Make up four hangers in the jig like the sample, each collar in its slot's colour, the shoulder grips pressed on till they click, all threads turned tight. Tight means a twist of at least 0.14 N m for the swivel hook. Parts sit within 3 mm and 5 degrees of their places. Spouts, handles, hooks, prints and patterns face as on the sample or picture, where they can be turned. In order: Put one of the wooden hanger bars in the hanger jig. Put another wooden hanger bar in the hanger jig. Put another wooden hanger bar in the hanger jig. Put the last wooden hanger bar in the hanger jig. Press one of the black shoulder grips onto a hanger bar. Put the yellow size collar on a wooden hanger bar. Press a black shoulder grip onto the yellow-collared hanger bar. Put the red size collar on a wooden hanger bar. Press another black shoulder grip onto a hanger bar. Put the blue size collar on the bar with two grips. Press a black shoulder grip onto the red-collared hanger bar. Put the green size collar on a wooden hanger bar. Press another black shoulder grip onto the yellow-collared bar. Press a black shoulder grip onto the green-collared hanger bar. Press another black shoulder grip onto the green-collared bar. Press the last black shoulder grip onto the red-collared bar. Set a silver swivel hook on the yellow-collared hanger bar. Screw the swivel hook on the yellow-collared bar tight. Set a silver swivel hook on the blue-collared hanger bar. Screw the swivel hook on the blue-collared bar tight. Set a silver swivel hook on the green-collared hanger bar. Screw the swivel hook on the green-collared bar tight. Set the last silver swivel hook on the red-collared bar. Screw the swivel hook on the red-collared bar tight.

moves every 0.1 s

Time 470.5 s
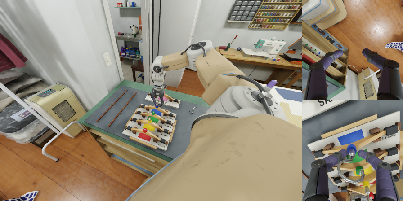C543 R514632380500600500579500439021t500481646i500519647e553535352 L394604239500600500409500458041t500529646i500471646e386518189 E452543

R500498499500444500500
R500498499500449500500e497502501
R500498498500456500500
R501499497500473500500
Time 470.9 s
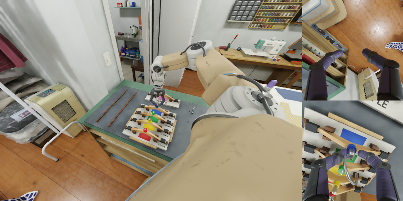C543 R514631380500600500600500502021t500481646i500519647e553535352 L394603239500600500409500458041t500529646i500471646e386518189 E452543

hold
hold
R500498499501500500500
hold
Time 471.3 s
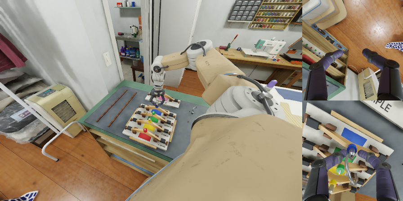C543 R514631380500600500600500506021t500481646i500519647e553534352 L394603239500600500409500458041t500529646i500471646e386518189 E452543

R501498498500500500500
R501498498
hold
Rt500504500i500495500
R499498499500499500500
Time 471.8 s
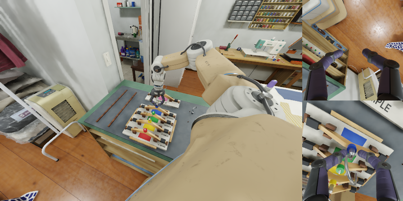C543 R514631380500600500600500506019t500482646i500518647e553534352 L394603239500600500409500458041t500529646i500471646e386518189 E452543

R499498499500498500500t500504500i500495500
R499498499500498500500t500504500i500495500
R500499498t500504500i500495500
Rt500501500i500498499
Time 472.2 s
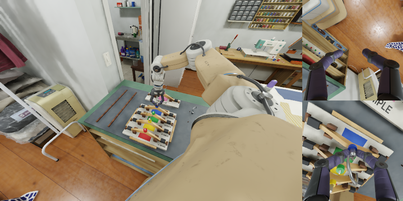C543 R514631380500600500600500508010t500486646i500513647e553534352 L394603239500600500409500458041t500529646i500471646e386518189 E452543

Rt500512494i500480490
R500499498t500524487i500465478
R500499498500502500500t500531480i500456467
R500498498500515500500
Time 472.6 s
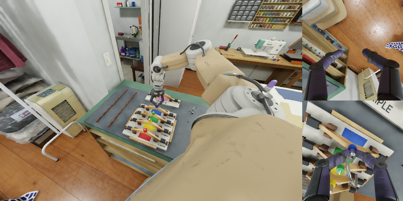C543 R514632380500600500600500507006t500488645i500511646e552535352 L394603239500600500409500458041t500529646i500471646e386518189 E452543

R500498499501531500500t500530481
R500498499501543500500
R500498499500549500500
R500498498500552501500
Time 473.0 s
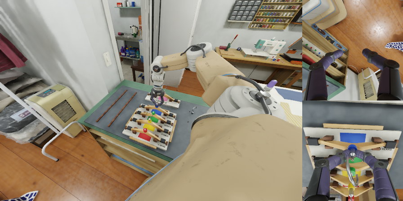C543 R514632380500600500589500454006t500489644i500511645e553537352 L394603239500600500409500458041t500529646i500471646e386518189 E452543

R500498498500552500500
R500498498500547500500
R500498499500541500500
R501498499501525500500
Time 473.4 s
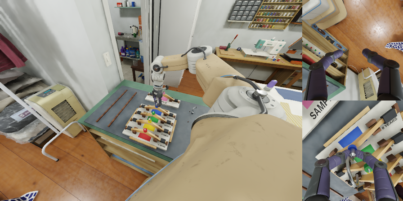C543 R514632380500600499541500409006t500489644i500511645e554539352 L394603239500600500409500458041t500529646i500471646e386518189 E452543

hold
hold
hold
Rt500516492i500475487
Rt500501500i500499500
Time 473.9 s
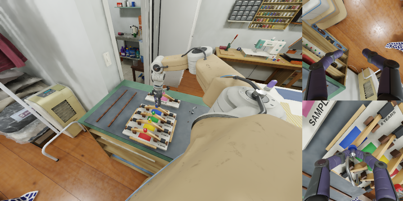C543 R514632380500600500533500406006t500488645i500511646e554540352 L394603239500600500409500458041t500529646i500471646e386518189 E452543

R500497498t500498500i500502500
Rt500496500i500504500
Rt500495500i500506500
Rt500494500i500506500
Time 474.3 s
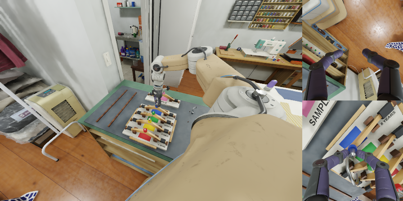C543 R514631380500600500533500406015t500484645i500515646e554539352 L394603239500600500409500458041t500529646i500471646e386518189 E452543

Rt500497500
Rt500499500i500502500
Rt500500501
hold
R500496498500497500500
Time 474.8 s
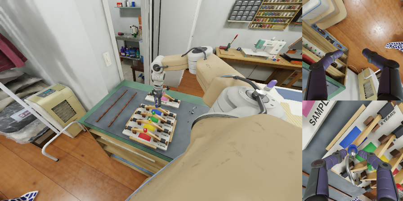C543 R514631380500600500534500406023t500480646i500519646e554539352 L394603239500600500409500458041t500529646i500471646e386518189 E452543

R501495498500492500500
R501492498500484500500
R500489498500475500500
R500485498500474500500
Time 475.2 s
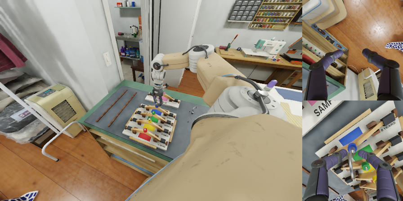C543 R514628380500600500557500418023t500480646i500519646e555538352 L394603239500600500409500458041t500529646i500471646e386518189 E452543

R501480498500479500500
R501475498500486500500e498486499
R500472498e498481499
R500475498e496483499
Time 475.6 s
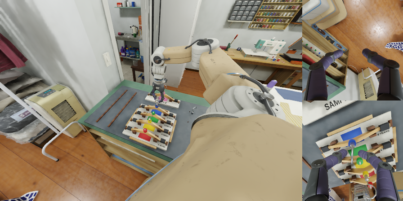C543 R514619380500600500570500429023t500480646i500519646e556532351 L394604239500600500409500458041t500529646i500471646e386518189 E452543

R500481498e496487499
R500489498
hold
hold
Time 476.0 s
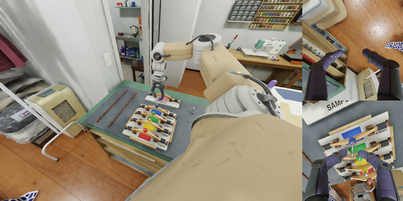C543 R514615380500600500570500428023t500480646i500519646e556529351 L394604239500600500409500458041t500529646i500471646e386518189 E452543

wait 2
Rt500505500i500496500
R501498499500502500500
R501498499500514500500i500496500
R500498498500528500500t500503499i500496499e497498500
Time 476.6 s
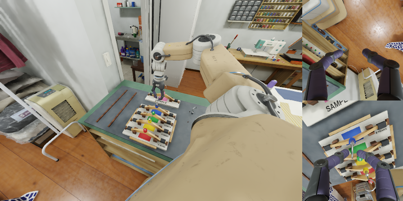C543 R514615380500600500564500423014t500485646i500516646e556529351 L394604239500600500409500458041t500529646i500471646e386518189 E452543

R500498498500539500500t500508497i500489496
R500498498500544500500t500499500i500499500
R501499498500548500500t500497501i500502502e497500500
R500499498500549500500t500496502i500505503
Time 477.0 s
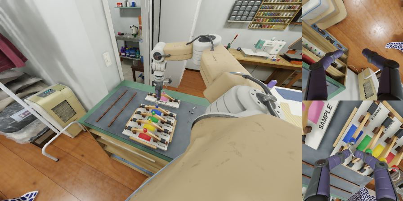C543 R514615380500600500509500400010t500486645i500512646e556529351 L394603239500600500409500458041t500529646i500471646e386518189 E452543

R500498498500548499500t500498501i500502501e494500501
R500498498500548499500i500501500
R500499498500547500500e496497500
R500500498500546500500
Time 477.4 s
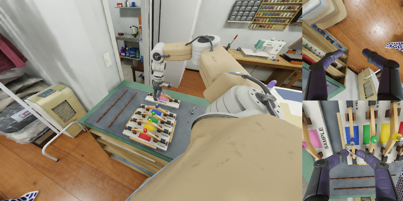C543 R514616380500600500444500417015t500484647i500515647e556529351 L394604239500600500409500458041t500529646i500471646e386519189 E452543

R501498499500537500500
R501499499500530500500
R501499498501526500500t500502499
R500499498501526500500i500498499e497498500
